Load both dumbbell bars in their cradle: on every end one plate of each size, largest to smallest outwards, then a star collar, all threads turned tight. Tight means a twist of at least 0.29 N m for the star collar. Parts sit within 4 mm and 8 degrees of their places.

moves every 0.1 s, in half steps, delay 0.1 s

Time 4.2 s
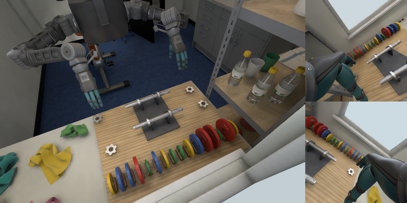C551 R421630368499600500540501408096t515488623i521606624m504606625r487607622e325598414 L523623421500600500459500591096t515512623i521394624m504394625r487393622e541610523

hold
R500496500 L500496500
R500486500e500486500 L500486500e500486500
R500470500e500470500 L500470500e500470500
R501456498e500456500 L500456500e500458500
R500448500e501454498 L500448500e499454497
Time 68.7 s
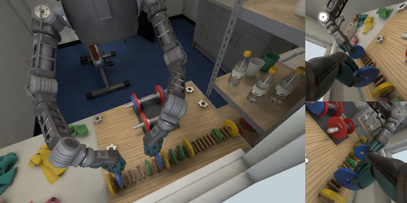C551 R450657292513594468592500540006t515535624i524557625m505557625r490542557e369606363 L493649307514594468592500540006t516463624i524442625m506442625r490458557e521614416

R509490603e433526531 L541452565
R513508612500500500500e437526536 L560472577
R513522616 L573486581
R514528619 L585498581
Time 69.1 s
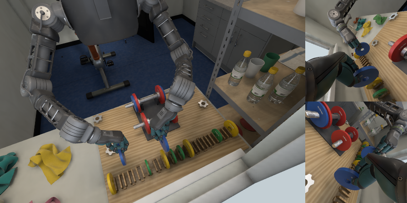C551 R451657314513594468592501539006t515535624i524557625m505557625r490542556e356612370 L502642322514594468592500540006t516463624i524442625m506442625r490458556e531617426

R513530616 L591508577
R512526606 L592516575
R509522594 L590520574
R507514571t501522491i497488495r500501500 L587522577
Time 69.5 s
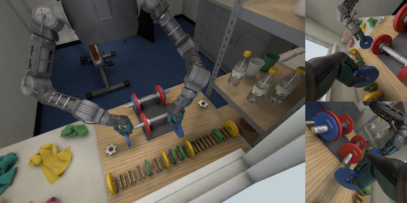C551 R454663337513594469592500540006t516535624i524557625m505557625r490542556e348617378 L520644338513594468592500540006t516463624i524442625m506442625r490458556e542619443

R504508549 L583524580
R504502524 L576526585
R502500510 L565530589
L545536589
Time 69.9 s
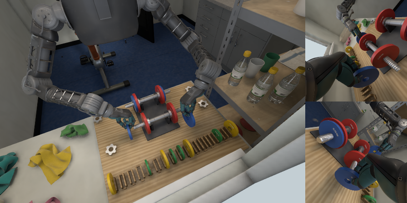C551 R454666346513594469592500540006t516535624i523557625m505556625r490543556e345620382 L536650355513594468592500539006t516463624i524442625m506442625r490458556e549618462

R502494501 L527540585
L506542581
L491542576
L483534561
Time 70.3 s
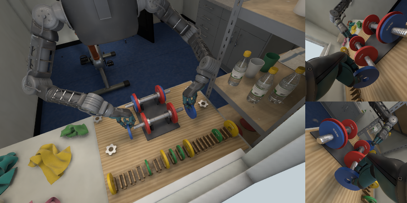C551 R454666347513594469592500540006t516535624i523557625m505556625r490543556e345620382 L540659373513594468592500539006t516463624i524442625m506442625r490458556e552616481

L482522540
L490508520
L496502507
Lt501478491m499512494r500499500
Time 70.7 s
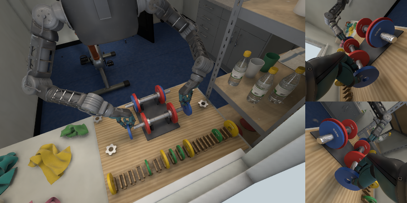C551 R454666347513594469592500540006t516535624i523557625m505556625r490543556e345620382 L537664380513594469592500539006t516463624i524442625m506442625r490458556e550615491

R501496498t500522491i499487495 L500498500
L500496500
hold
hold
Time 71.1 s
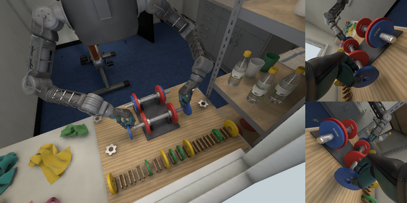C551 R454666346513594469592500540006t515535624i524557625m505556625r490543556e345620382 L536664381513594469592500539006t515463624i524442625m506442625r490457556e550615491

hold
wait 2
L502494496
hold
hold
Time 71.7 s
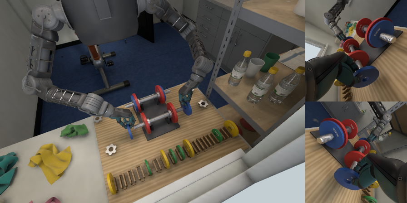C551 R454666347513594469592500540006t515535624i524557625m505556625r490543556e345620382 L537664381513594469592500539006t515463624i524442625m506442625r490457556e550615491

hold
R504492502501500498500 L490490493497500505500
R507488504501500494500 L480486486496500509500
R514486507502500492500 L480488486
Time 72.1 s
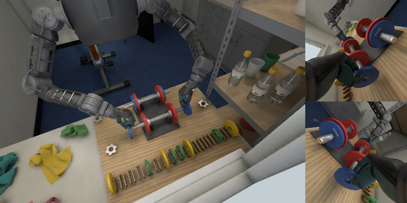C551 R455666347514594469592500540006t515535624i524557625m505556625r490543556e345620382 L536664380512594468592501539006t515463624i524442625m506442625r490457556e550615490

R519486507 L487494491
R519490507502500496500 L494498495
R513496504 L496498496
R506500501 L496498496
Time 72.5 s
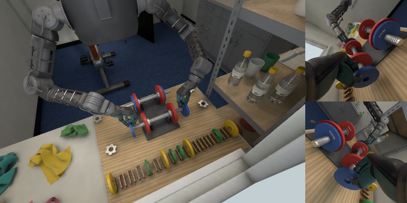C551 R457664348517594470592496540006t515535624i524557625m505556625r490543556e346621383 L533663378510594467592504539006t515463624i524442625m506442625r490457556e549616489

R506500501 L493500496
R508498502 L491498496
R508500502 L489496495
R512498504 L492494494
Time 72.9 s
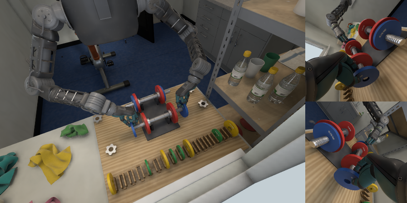C551 R459665349518594470592495540006t515535624i524557625m505556625r490543556e347621383 L531664378510594467592504539006t515463624i524442625m506442625r490457556e549617489

R513496504
R512494504
hold
hold
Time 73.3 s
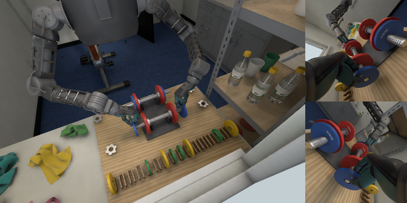C551 R461665350518594470592495540006t515535624i524557625m505556625r490543556e349622383 L530664377510594467592504539006t515463624i524442625m506442625r490457556e548617488

hold
R499498497506500483500 L503498499492498516500
R499504497513500470500t499517494i497490496m500491496 L503504499487498530500t500483494i498508497m499510495
R504504500510502476500t500506499i499497499m500497499 L495504497489500526500t500494498i499503499m500504498
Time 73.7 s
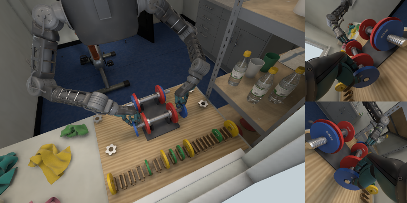C551 R462665350521594472591491540006t515535624i524557625m505557625r490543556e348622384 L530664377506594465592508539006t515463624i524442625m506442625r490457556e548618489

R515502505t501499500i500501500m500501500 L485502495t500501500i500499500m500499500
R515502505501500498500t501497500i501504500m500503499 L485502495t501503500i500497500m500497500
R506498505t501501499i501501500m500500499 L492498498t501500500i500498500m500500499
R496478507t501500499i501502500m500502500 L497478505t501501500i500497500m500498500
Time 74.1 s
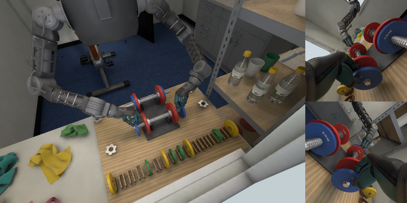C551 R464665350531592476590480538011t514531625i524558625m505558625r490543556e347624386 L528664376496592461590520539011t514467624i524441625m506440626r490457556e545620489

R490454506502502501500t501493499i500509500m500509500r500499502 L501454512502498501500t501508500i500491500m500491500r500501502
R487452503507514499500t501483500i500516500m500516500r500498505 L509452513504486504500t501517499i500486500m500485500r500502506
R481466497513530500500t500487500i499514500m501514500r500497507 L514466512510468512500t500514500r500503507
R473482496523554498500t500494500r500498506 L524482514517446520500t500507500r500502506e485498539
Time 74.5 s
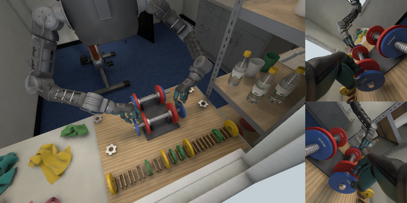C551 R463658351530592477591479535028t515524624i524567625m505568625r490542558e345622386 L528657377496592462588521542029t516475624i524431625m506431625r490458559e547618492

R467492490532572498500r500499504 L532490516521428526500r500501504e475504546
R464508487538582496500r500500503 L536506513524418528500t500499500i500499500e465512543
R468520484538584496500e513548582 L536520509523414530500e457522532
R477532484538586496500 L528532503525414530500r500500501e443536516
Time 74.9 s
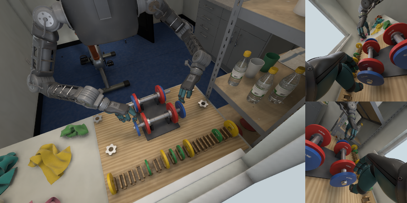C551 R456657350523596484596475487042t515518624i524575625m506575625r490540565e341626395 L534655381496596473556525579042t515482624i524425625m506425625r490460565e542618500

R487540487539588497500 L520540501525414530500e428550502
R496544489539588497500 L512542495526414529500e414562484
R502544492538586499500 L504542491524414528500
R509544496537584498500e593534560 L496542489524416528500
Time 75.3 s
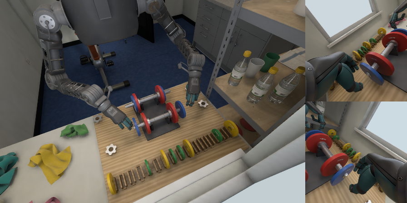C551 R453664347520598499569485430042t515518624i524575625m506575625r490540566e351637412 L539663381487598485496515599042t515482624i524425625m506425625r490460566e529627501

R518540500534576499500e568516521 L488540487522424527500
R529538505522550500500e538504487 L475538483516450517500
R538532510509524500500e519496471 L462534479508478506500
R551522519e513494464 L449520477
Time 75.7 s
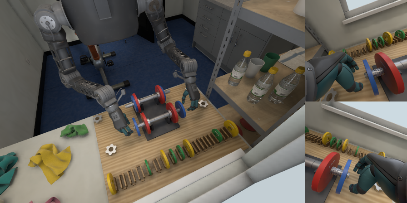C551 R456672347523597510527504404042t515518624i524575625m506575625r490540566e365641418 L536671379476597489447496585042t515482624i524425625m506425625r490460566e511637492

R561508526e515492456 L442508478
R561500526t501500501e520492456 L439500474
R554500522e523492462 L445500477e487506487
R533500514i500500501e516494477 L464500487i500500501e501502494
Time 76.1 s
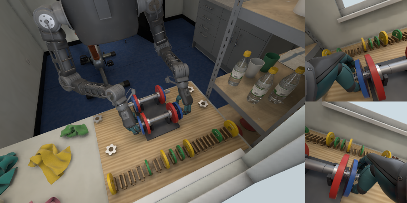C551 R467675352524597510523504403042t514518624i523575625m506575625r490540566e368640410 L526673374476597490445495584041t514481624i524425625m506425625r490460566e505640488

L487500496
Rt504500500 Lt504501501
Ri502501500 Li501500500
R503498504t505499500 L498498499t505502501
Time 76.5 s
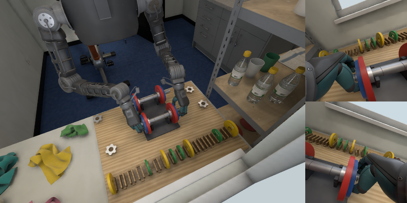C551 R470675353524597510523504403041t512519624i522575626m506575625r490540566e369639407 L522673373477597490445496584041t512481624i523425626m506425625r490460566e505640487

R496482500500496500500t506499501 L509482504499498502500t506502500
R488464492497490501500 L526462506500490500500t504495500i501506500m500505500
R487454476488474505500i501500500 L555454498501472498500t502494500
R491458460477454511500t501506500i500495500m500495500 L579460486504452497500t499495500i500506500m500505500e517504462
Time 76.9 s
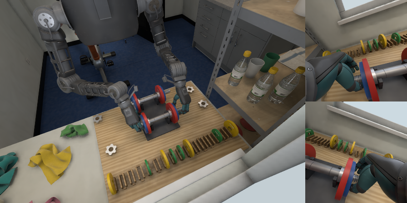C551 R469670352523597510528503404043t517518625i524576626m506575625r490540566e368639406 L525669374477597489441496581037t516479625i524428626m506427625r490460566e506640487

R503464445471440513500t498506499i499494500 L603470469504434497500t499495500i500505500m500505500e521504435
R519470440469434513500t497506499i499494500m500495500 L622478458504424496500t499496499i499503499m500502499e538500414
R533478438466432514500t498505500i500494500m500495500 L631486449504418496500t501486497i499508498m500506498r500499498e531496393
R541486440466430514500i500496500m500496500 L631490447505416494500t500497499i500502499m500502499r500499500e535486381
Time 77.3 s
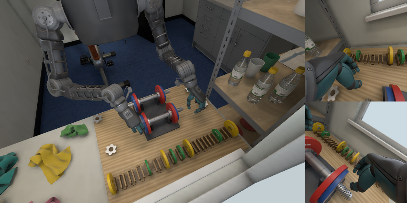C551 R470664341512599496565489424030t515524624i524569626m506570625r490540566e363632393 L547663367486597482411495545024t515473624i523434625m506432625r490460566e510641475

R546494445467430513500t500500499i500499500m500499500 L629494444505416494500t500493498i500504499m500504499r500500498e540474375
R548498448469432513500t501509498i499495499m500495499r500500499 L627498443505418494500t499506501i500497501m500499501r500500501e540460366
R551502452469434513500t500501500i500499500m500499500r500500501 L622502445505424494500i500497501e532448364
R552502454469436513500r500500501 L607506446504430496500e536432370
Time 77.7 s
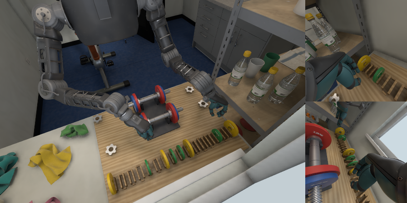C551 R479663329508597478593485466020t515530623i523564625m506565625r490540566e367622377 L574662356500598481401498488018t515469623i523436625m506435624r490459565e518636451

R551506456469434513500i500502500 L585508455504452497500t500502501e537436400
R552506454469432513500 L567506469504476497500
R549506455470434512500 L542506483
R546508458472440511500 L521502490
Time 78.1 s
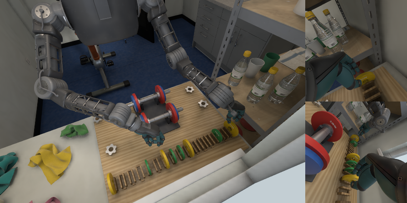C551 R490664319513591461599492515023t515528624i523566625m506566625r490540567e376611366 L591663348507599485408500460023t515472624i523434625m506434625r490459566e525624430

R539508466480458508500 L506502496498500499500
R537506471489478504500
R523504480
R512504490
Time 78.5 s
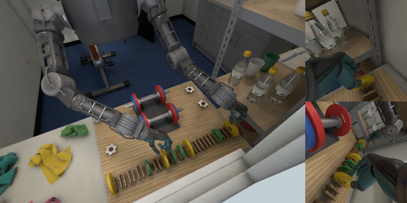C551 R498665312520587454592500539023t515527624i523566625m506566625r490540567e390604363 L593663348507598484408500460023t515472624i523434625m506434625r490459566e526622428

hold
R501500498
hold
hold
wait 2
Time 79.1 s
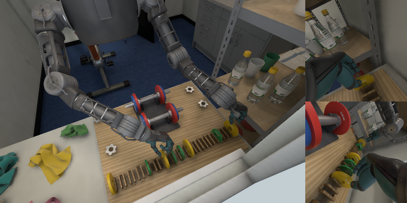C551 R499665311520587454592500539023t515527624i523566625m506566625r490540567e393604364 L592663348507598484408500460023t515472624i523434625m506434625r490459566e526622428

L499500502
hold
L499500502
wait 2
R500510500 L501510503
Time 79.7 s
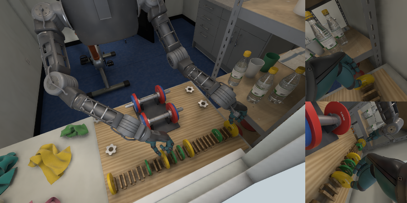C551 R499665311520587454592500539023t515527624i523566625m506566625r490540567e393604364 L592663348507598484408500460023t515472624i523434625m506434625r490459566e526622428

R502520501 L500520504
R502532501 L500532504
R502536501t500506500i500496500m500495500 L501534503t500495500i500504500m500504500
R500532500 L500532500
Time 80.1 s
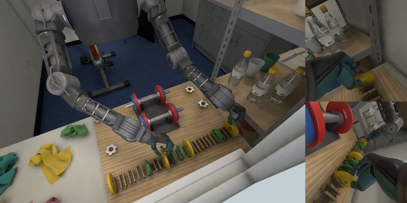C551 R499670311520587454592500539023t515528624i523566625m506566625r490540567e394605365 L592668349507598484408500460023t515472624i523434625m506434625r490459566e525623429

R500524500t500505500i500496500m500495500 L500524500t500495500i500504500m500504500
Rt500505500i500496500m500495500 L498514499t500496500i500505500m500504500
Rt500504500i500496500m500495500 Lt500496500m500504500
R500500500t500501500i500496500m500495500 L500500500t500496500i500505500m500504500
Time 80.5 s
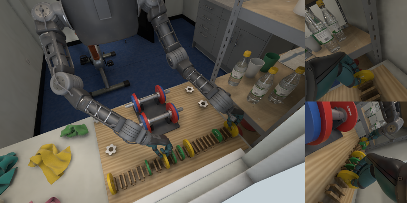C551 R499674311519587454592500539012t515534625i523561625m506560625r490540567e397607367 L592672348507598484408500460012t515467624i523439625m506439625r490459566e525623429

Rt500499500i500495500m500500499 Lt500500499i500501500m500504500
Rt500502499i500499500m500499499 Lt500495498i500502499m500501499
Rt501511497i500498499m500496498r500500498 Lt501486495i499506497m500504497r500500498
Rt502519494i499494497m499492497r500500497 Lt502479493i498509497m499507496r500500497
R500500500t502523491i498490496m499489495r500500497 Lt502479492i498510496m499509496
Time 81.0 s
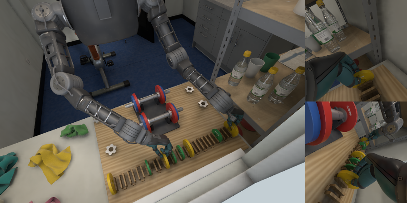C551 R499674311520587454592500539008t515534625i524558626m506558625r490540566e396607367 L592672349507598484408500460008t515465624i524442625m507442625r490459565e525623429

R500496500r500500497 L500494500r500500497
R500488500t502521492r500500497 L500486500r500500497
R502468501r500500497 L501468498t503481493
R503448499r500500497 L504450497r500500497
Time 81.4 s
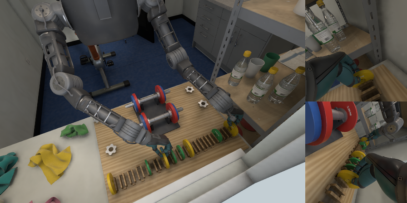C551 R499674311519587454592500539006t515536624i524558625m506557625r490540562e396607367 L592672349507598484408500460006t515463624i524442625m506442625r490459561e525623429

R497444501 L500444500
R489450508r500501497 L492450507
R470460528e442494482 L474458525r500499498
R451462545e417494483 L459464542500504500500
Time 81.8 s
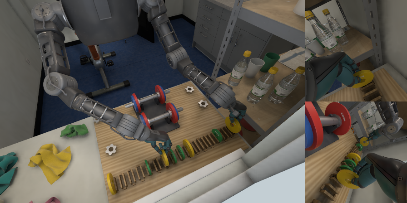C551 R498665311520587454592500539006t516536624i524558625m506557625r490540559e391605364 L592663349507598484408500460006t515463624i524442625m506442625r490459559e525624430

R430460559504500502500r500501499 L450468551500526500500
R419456572509498504500 L450472551500550500500r500499499
R417454577514498507500 L454476551500568500500e513538614
R416454579515500505500m500489494r500501499 L455478549500576500500e521526620
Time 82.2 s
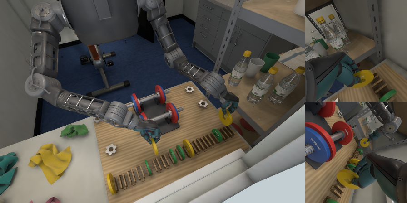C551 R485656323518588457592500539006t516536624i524558625m506557625r490542557e372604361 L582656358504598483403500477006t515463624i524442625m506442625r490458557e522632444

R418458580515500505500 L453484548500580500500e522514621
R416466583515500505500 L453488548499582502500e522500616
R421478586514500507500 L453496548499582502500e525490615
R428490587514500507500 L454500546499582502500e530480609
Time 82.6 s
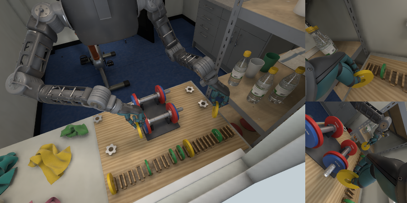C551 R467649340515593466592500539006t516536624i524558625m507557625r490543556e352601363 L571653368495599484405500531006t515463624i524442625m506442625r490457556e526635468

R432512587514500507500 L454506547499580502500
R431530584515500505500 L454508546497580501500
R435546586517500506500 L454510546498580499500
R442552589514500507500 L453512546498582499500
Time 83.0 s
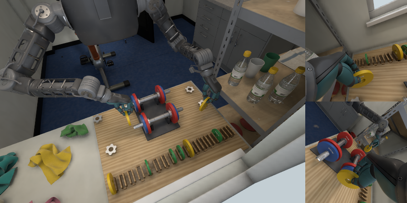C551 R452651358511596475592500539006t516536624i524558625m507557625r490543556e338600369 L561655378487599489436500577006t515463624i524442625m506442625r490457556e532630488

R455552589513498506500 L455510545497580496500
R469548585509498504500 L455508545495580493500
R479538568505500503500 L453508546495580493500
R488526550 L450506546495580493500
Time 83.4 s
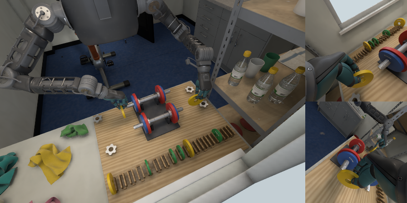C551 R442661377507598483592500540006t516536624i524558625m507557625r490543556e330602376 L551658388487599496488502599006t515463624i524442625m506442625r490457556e539620502

R496514527 L453506546495580493500
R498504513 L451506545495580493500e524468510
L453508546497580492500e521476502
L450508547497580492500e523476498
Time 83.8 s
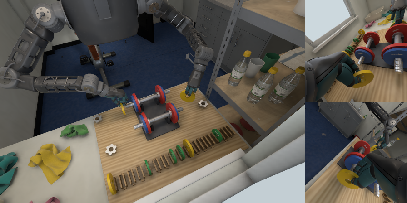C551 R441666384507599484592500539006t516536624i524558625m507557625r490543556e328604379 L540660398492600500543504590006t515463624i524442625m506442625r490457556e545611507

L450508546497578492500
R501498498 L452508547496574494500
Rt500520492m498489495 L452510547496558494500
L449510548497536496500
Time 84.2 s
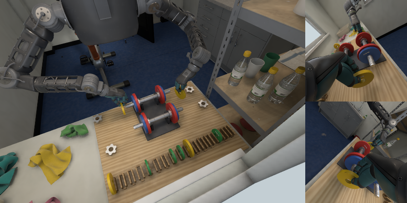C551 R440666384506599484592500539006t516536624i524558625m507557625r490543556e328604379 L530662407498600501584501555006t515463624i524442625m506442625r490457556e549607506

L456510543500516500500
L468506533
L483502516
L492498507500500500500
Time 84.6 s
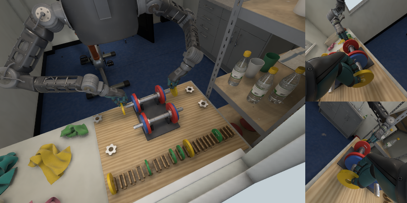C551 R440666384506599484592500540006t515536624i524558625m506557625r490543556e328604379 L521665416500600500592500540006t515463624i524442625m506442625r490457556e548605511

hold
hold
hold
hold
